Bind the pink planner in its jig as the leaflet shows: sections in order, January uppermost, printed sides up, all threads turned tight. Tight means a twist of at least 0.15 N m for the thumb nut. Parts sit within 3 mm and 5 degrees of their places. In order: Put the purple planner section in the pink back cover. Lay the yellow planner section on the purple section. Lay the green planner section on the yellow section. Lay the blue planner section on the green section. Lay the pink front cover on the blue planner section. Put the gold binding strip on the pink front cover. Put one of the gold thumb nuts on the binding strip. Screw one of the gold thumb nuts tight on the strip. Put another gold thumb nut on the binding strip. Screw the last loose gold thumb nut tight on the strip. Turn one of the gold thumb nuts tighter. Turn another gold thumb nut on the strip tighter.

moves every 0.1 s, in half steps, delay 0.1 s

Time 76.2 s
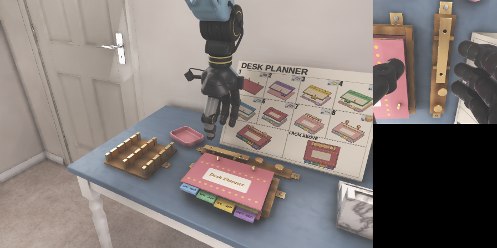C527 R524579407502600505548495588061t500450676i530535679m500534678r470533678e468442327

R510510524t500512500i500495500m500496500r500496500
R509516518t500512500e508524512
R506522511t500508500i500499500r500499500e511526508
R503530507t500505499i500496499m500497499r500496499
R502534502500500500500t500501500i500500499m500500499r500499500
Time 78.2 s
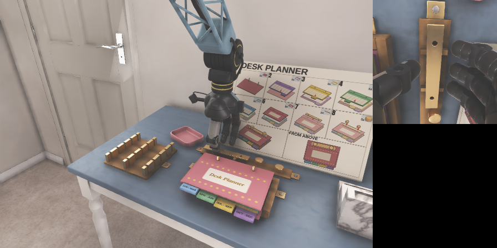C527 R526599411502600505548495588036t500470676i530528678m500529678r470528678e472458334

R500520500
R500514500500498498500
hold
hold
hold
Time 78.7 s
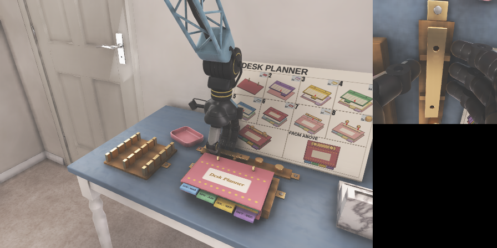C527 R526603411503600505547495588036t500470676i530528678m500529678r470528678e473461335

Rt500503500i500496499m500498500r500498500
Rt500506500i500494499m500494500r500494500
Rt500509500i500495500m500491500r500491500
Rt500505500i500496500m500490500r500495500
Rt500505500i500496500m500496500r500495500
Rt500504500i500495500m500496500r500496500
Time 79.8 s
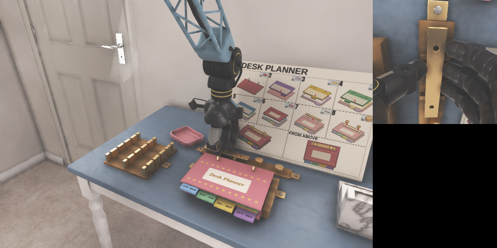C527 R526603411503600505547495588018t500479675i530521677m500520678r470520678e473461335

Rt500507498i500496499m500494498r500496499
hold
hold
hold
hold
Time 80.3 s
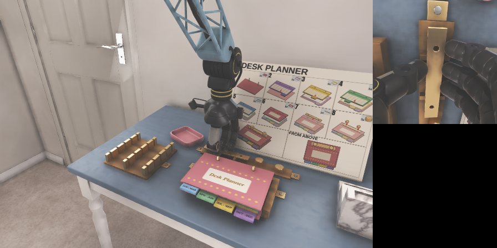C527 R526603411503600505547495588017t500479675i530520677m500519678r470519677e473461335

R500496500
R500490500
R500478500
R500464500t500507497
R500452498t500504499i500499500m500498500e497472485
R502444488t500502500
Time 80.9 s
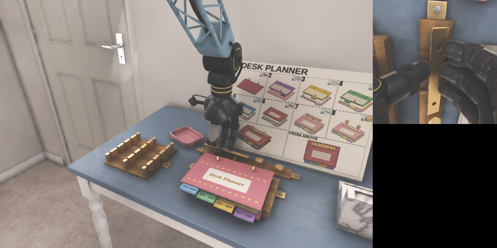C527 R526599411503600505547495588009t500484673i530517677m500516677r470516677e472458334

R507448473498502502500t500500501r500500501
R510460455495502503500
R515476440495500503500
R519484428495500503500
R517488430495500503500i500500501m500498500
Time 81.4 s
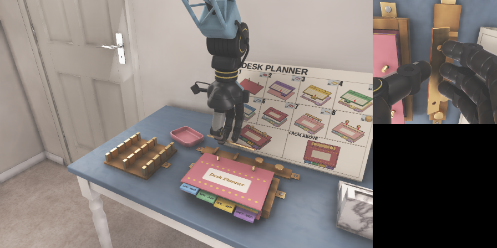C527 R528588403502600503548497588009t500484674i530517677m500516677r470516677e471450327

R515492442t500499500i500501501m500499500
R510498457498500502500r500501500
R507504475t500497502m500502501r500502501
R502506490498500502500
hold
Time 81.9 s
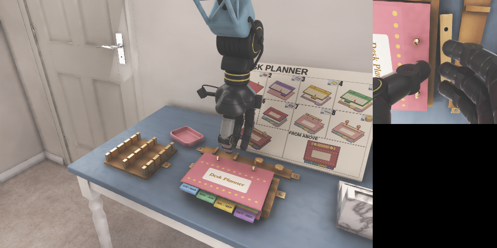C527 R531587390500600501548499588010t500483674i530517677m500516677r470517678e472446320

hold
hold
Rt500502500i500500501
Rt500512501i500498504m500496502r500498504
Rt500537497i500496508m500499508r500496506
Rt500558487i500497510m500501510r500494509
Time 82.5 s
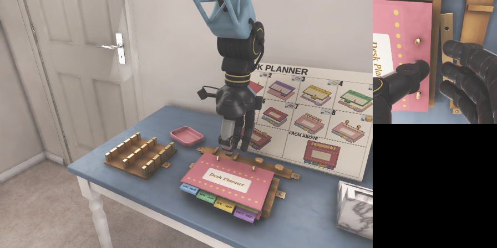C527 R531587389500600500548500588013t500481676i530518678m500517678r470518678e472447320

Rt500559479i500500508m500496508r500494507
Rt500541481i500494503
Rt500526484i500496501m500481499r500497501
Rt500514490i500495499m500474497r500497499
Rt500511491i500494493m500470491r500487491
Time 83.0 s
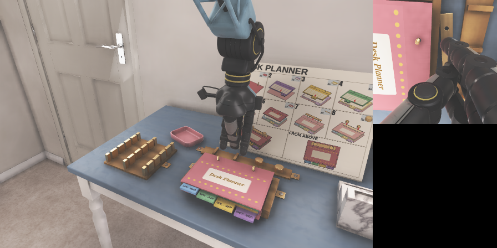C527 R531587389500600500548500588000t500522675i530516690m500538692r470513689e472447320

Rt500497496i500493475m500470474r500494475
Rt500483499i500496454m500476453r500500456
Rt500477499i500507454m500483447r500512452
Rt500478503i500511470m500480456r500514468
Rt500484503m500487469
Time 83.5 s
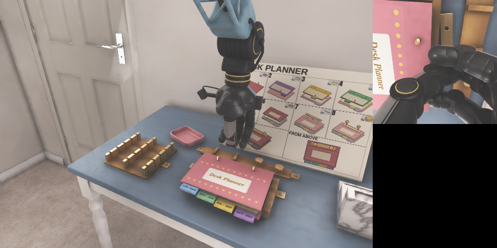C527 R531587389500600500548500588000t500520668i530501656m500535675r470501656e472447320

Rt500493501i500506497m500500491r500506497
Ri500503496m500502496r500502499
R500500502500494500500t500498502m500499498r500501499
R497500506499480504500t500500502m500499498
R496500511499458506500m500498499e516526489
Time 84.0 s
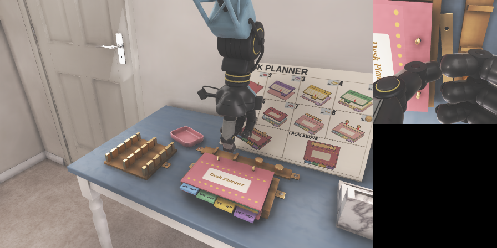C527 R531587389500600500548500588000t500498674i530514634m500517634r470514633e472447320

R493500517496434509500e521540487
R492502521496416511500t500501500
R491502525496408513500t500501500
R491502525496408513500t500501500
R489500525496406513500t500502500m500499499
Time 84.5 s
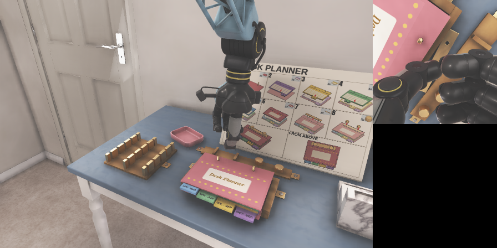C527 R529588394493600495489504599000t500498675i530514632m500515633r470514632e477457319

R489502525496406513500
R489504525496408513500e506544523
R490512521496418511500
R492528513497444508500
R495542507499468504500
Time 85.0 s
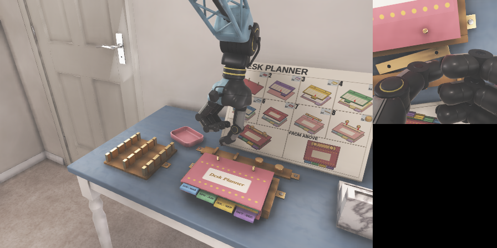C527 R527589400489598484420501560000t500500675i530514632m500515632r470514632e479468324

R497552504
R500554498500496500500
R498548498
R497538495
R497526495
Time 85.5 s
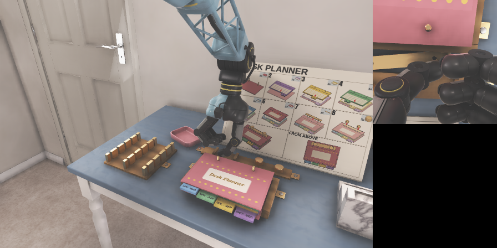C527 R526600400489598482412500548000t500500675i530514632m500515632r470514632e480476328

R499518496
R498512498e503508494
R496512497e503508494
R494512499t500499501e503508496
R487510504t500498502
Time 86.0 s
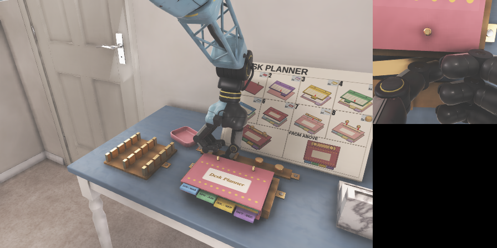C527 R526605399490598482412500548000t500501674i530514632m500515632r470514632e480478327

R475510514
R465510522t500497503
R459510527
R457510527
R459506527t500497502
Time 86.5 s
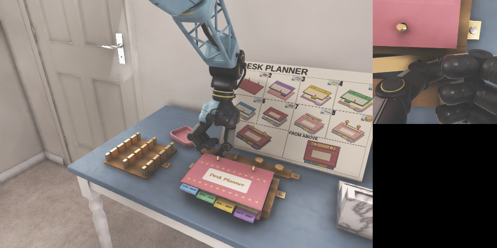C527 R521605403490598482412500548000t500502675i530514632m500515632r470514632e479477330

R458506529t500497502
R456506529
R454508528e493500517
R454508528e493502517
R454508528e492502519
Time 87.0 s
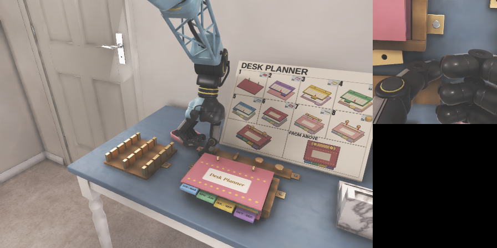C527 R511605409490598482412500548000t500499677i530514632m500515632r470514632e477475334

R454508528e490498521
R454508528e490500521
R457508527t500500501e490500521
R457508527t500501500e490502521
R459508527e490502521
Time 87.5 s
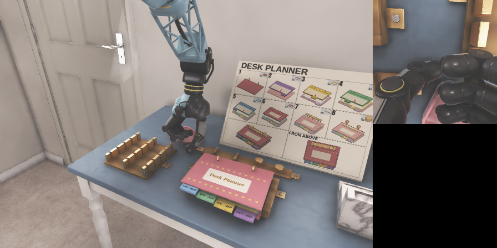C527 R500605417490598482412500548000t500499677i530514632m500515632r470514632e475474339

R463508524
R475506516
R486500508
R493484503t500500499
R498466500
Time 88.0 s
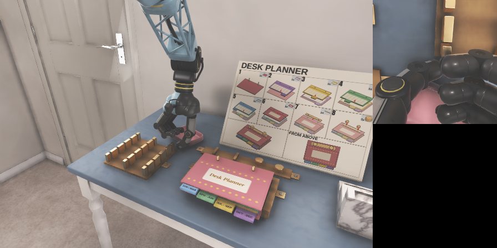C527 R493605422490598482412500548000t500500677i530514632m500515632r470514632e473473343

R501448496502500498500
R506446489509500496500
R516448477518500491500
R523458465525500488500e510432421
R518468469523500488500e509444426
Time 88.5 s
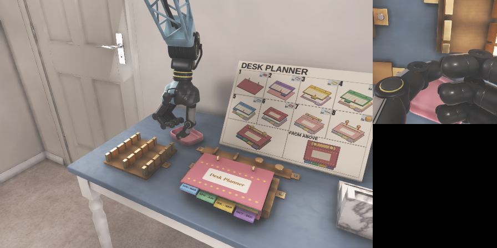C527 R494594420494599488412500548000t500500676i530514632m500515632r470514632e472461336

R512480478516500493500e505462448
R506492491509500497500
R503498496
hold
hold
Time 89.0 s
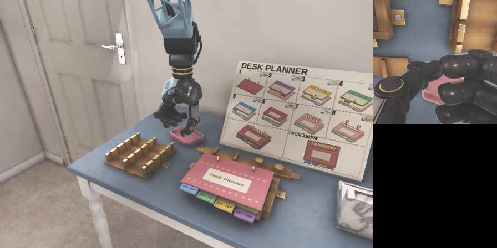C527 R497589415500600500412500548000t500500676i530514632m500515632r470514632e474453325

R513500494496500501500
R531502487491500504500
R553504477484500509500
R571506468477500512500
R580508464473500513500e514570523
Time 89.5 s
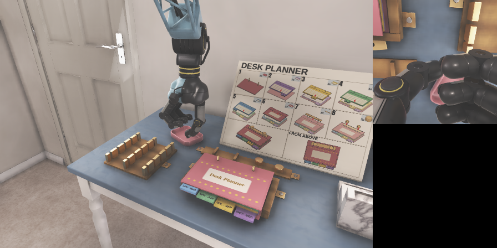C527 R503590413496600494412500548000t500500676i530514632m500515632r470514632e475457325

R582508462473500513500
R575512465475500512500
R565518469480500509500
R545530478487500504500
R528536483492500501500
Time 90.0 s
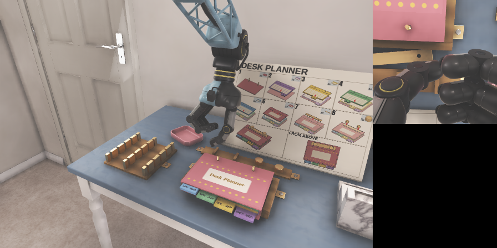C527 R522592403485595474412499548000t500500676i530514632m500515632r470514632e478475333

R514532490496500499500
R507524495
hold
hold
R500500500
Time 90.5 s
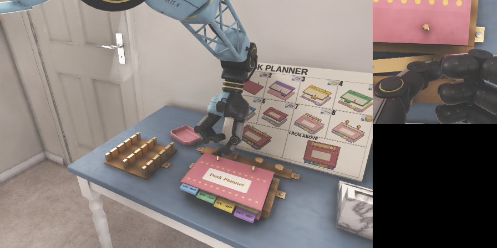C527 R526599401484594471412500548000t500500676i530514632m500515632r470514632e478482335

hold
R500502498
R500510498
R501520496
R501526496
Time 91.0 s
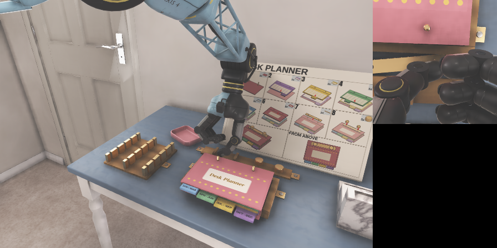C527 R526599400484594471412500548000t500500676i530514632m500515632r470514632e478482335

R499522496
R499518496500500498500
R498514498
R500510498
R498512500t500500501
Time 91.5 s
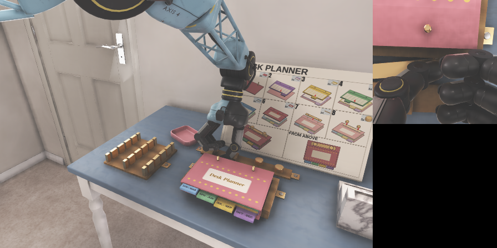C527 R526604399485595471412501548000t500500675i530514632m500515632r470514632e478484336

Rt500499502
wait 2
Rt500497503
R493512503
R489510506t500496503
R484512509500500502500t500496503
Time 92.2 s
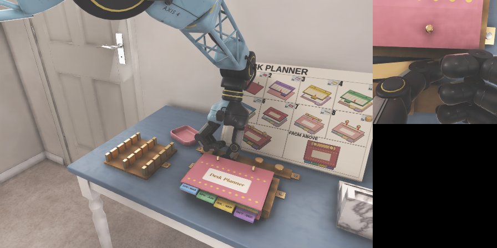C527 R526604399485595471412501548000t500502675i530514632m500515632r470514632e478484336

R479512514t500496503e499510504
R474512518
R470514521
R467514523
R467514523
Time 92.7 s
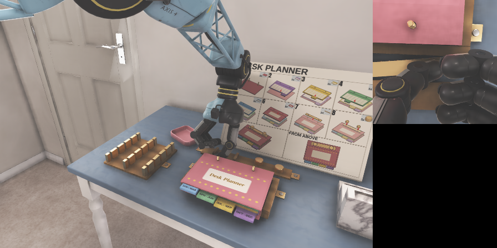C527 R523604402485595471412501548000t500499677i530514632m500515632r470514632e478484337

R470514521
R475514516t500499501
R480514511
R487514506
hold
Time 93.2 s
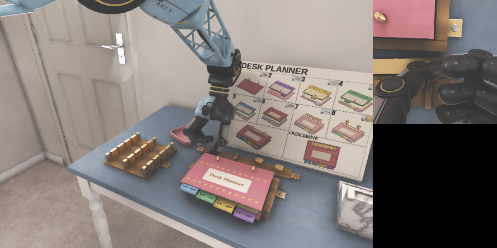C527 R517604407485595471412501548000t500499677i530514632m500515632r470514632e476483339

Rt500499500
Rt500501500
R491514503
R487514506502500500500t500501500
R480512511
R470512519504500499500
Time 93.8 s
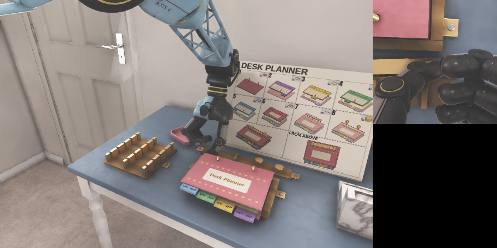C527 R516604407485595472413501548000t500500676i530514632m500515632r470514632e476482339

R461510525507498497500
R455508526511498496500e502478490
R455508526511500496500e503480486
R455508524513500494500e501474484
R453506524516500493500
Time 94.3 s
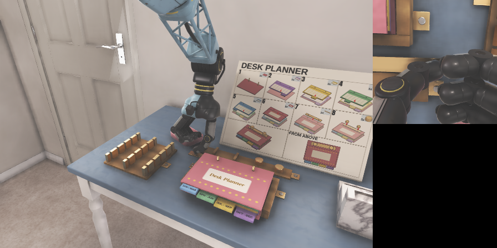C527 R507604413489597479412501548000t500500676i530514632m500515632r470514632e476477338

R453506522515500495500
R455506522513500496500
R458506521509500497500t500499501
R458506521507500497500
R464506518
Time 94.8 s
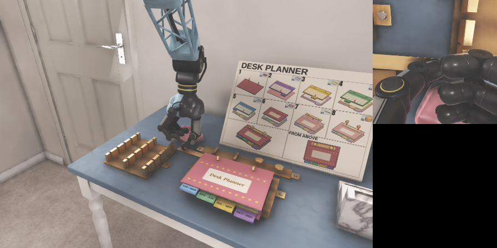C527 R496604419494599489412500548000t500500676i530514632m500515632r470514632e475469336

R471506513
R482504507502500500500t500499501
R493502503
R500492498
R503480496
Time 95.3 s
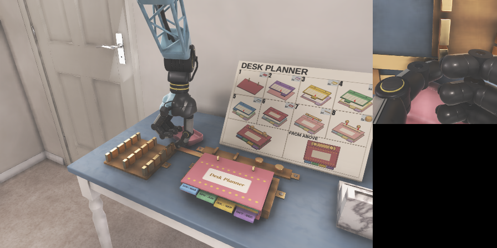C527 R492604422495599491412500548000t500500676i530514632m500515632r470514632e473467338

R507464493502500498500
R510452490507500497500t500501500e502462468
R516448480509500496500t500501499e504456454
R517450475511500496500
R517462475509500496500
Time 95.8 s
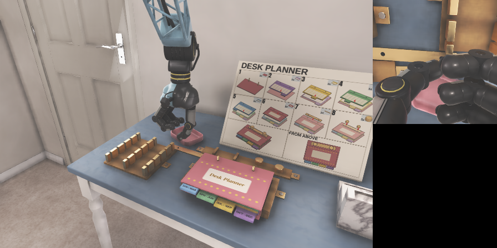C527 R495594419498600495412500548000t500500676i530514632m500515632r470514632e473459332

R514474480507500497500
R508488491
R503496496
R498500500500500500500
hold
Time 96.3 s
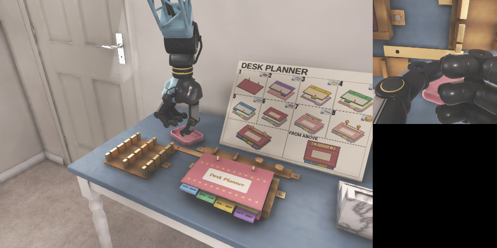C527 R497589415500600500412500548000t500500676i530514632m500515632r470514632e473453325

R500500500t500499501i500501501m500500501r500501501
Rt500486506i500508516m500504514r500508516
Rt500462510i500540539m500524537r500540539
Rt500432506i500583537m500556545r500582537
Rt500426498i500596512m500568531r500596512
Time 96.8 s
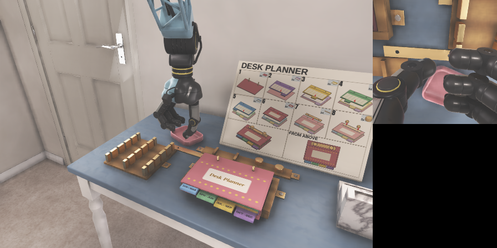C527 R497589415500600500412500548007t500490681i530523650m500520647r470523650e473453325

Rt500440493i500575488m500550512r500575488
Rt500463491i500537482m500523500r500538482
Rt500479493m500510498
Ri500505496r500505496
R500500500500498500500t500497498m500500499
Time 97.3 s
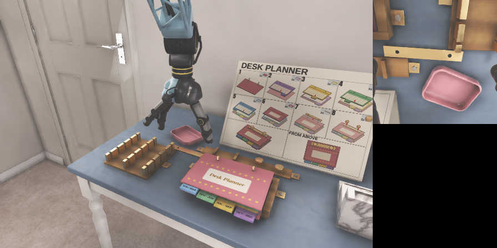C527 R497589415500600500412500548152t500411677i530623658m500587679r470623658e473453325

R500500500500496500500t500503499m500494500
R502500500500492500500t500507499m500491500
R502500498500484500500t500510500m500490500
R502500498500476500500t500511499m500490499
R502500498500472500500t500510500m500489500
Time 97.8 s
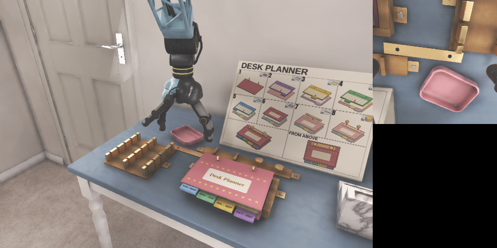C527 R497589415500600500410500543141t500415676i530625657m500580678r470625657e474454324

R504500501500472500500t500508500m500489500
R504500501500472500500t500506500m500489500
R504500501500472498500t500506500m500489500
R502500500500470498500t500507500m500489500e508510487
R502500498500470500500t500508499m500488500
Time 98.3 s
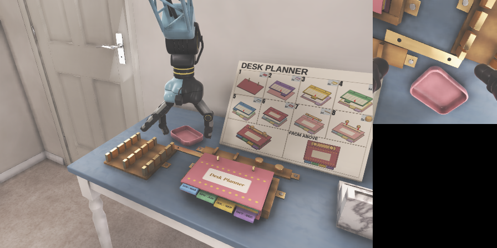C527 R498589415500600500401500516110t500428677i530625657m500562678r470625657e475455323

R504500499500472500500t500509499m500488500
R504498501500472500500t500509499m500488498
R502498500500472500500t500509500m500489493
R504500499500472500500t500509500m500489488
R504502499500472500500t500510500m500489484
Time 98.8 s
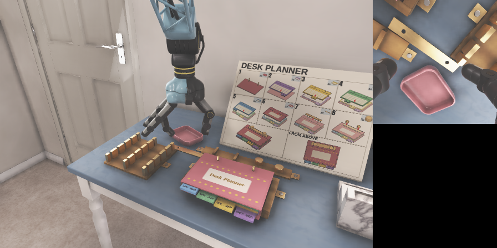C527 R499589415500600500401500490081t500439676i530625657m500543674r470625657e477458321

R502500500500470500500t500510500m500490488
R502500500500470500500t500510497m500490493
R504500501500472500500t500510492m500496498
R504500501500472500500t500511488m500496500e508514489
R504500501500472500500t500511484m500497500
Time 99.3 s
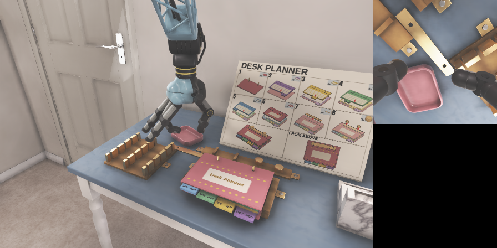C527 R500590415500600499407500464052t500454672i530625657m500530660r470625657e478460319

R502500498500472500500t500511488
R502500498500472500500t500509493
R502500500500470500500t500506499
R504500501500470500500t500498504i500498501m500493497r500498501
R504500501500472500500t500494503i500499500m500499500r500499500
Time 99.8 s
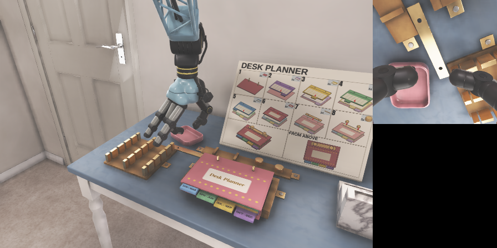C527 R501589415500600499419500441036t500468657i530625657m500527660r470625657e480463317

R502498498500472500500t500498499m500501500
R502498498500472500500t500501498i500502499r500502499e506512489
R502500498500472500500t500503498
R504502501500470500500
R504500503500470500500t500503500
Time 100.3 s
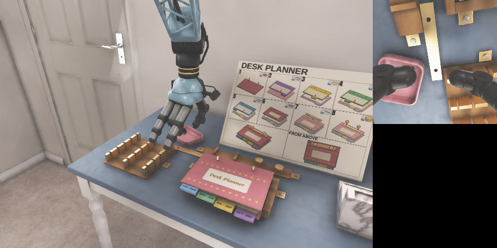C527 R501589415500600499435499424038t500466658i530625656m500527660r470625656e481466316

R502502500500474500500t500505499i500499501m500496499r500499501
R502502498500476500500t500509497i500496504m500488495r500496504
R502506498500482500500t500501500i500499500m500500501r500499500
R502510500500490500500t500500501i500500499
R500514500500496500500i500503497m500507503r500503497
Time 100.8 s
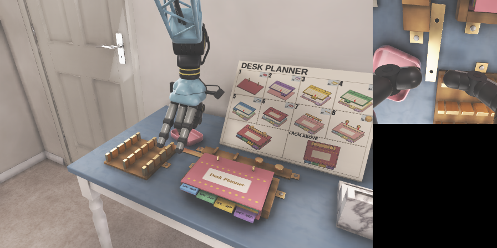C527 R502590415500600499455499411026t500472657i530621660m500522658r470621660e482468315

R500516500i500503497r500503497
R500516500498500502500i500503497r500503497
R500516500i500503497r500503497
R500516502i500503497r500503497
R500516500498500500500i500503497r500506494e503518505
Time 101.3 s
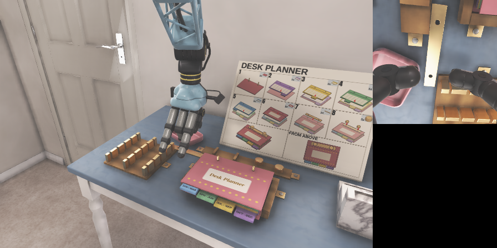C527 R502594415499600498456498410033t500470658i530619662m500527660r470619662e482471317

R500516500e503518505
R500516500i500503497
R500516500
R500516500498500502500r500506495
R500516500
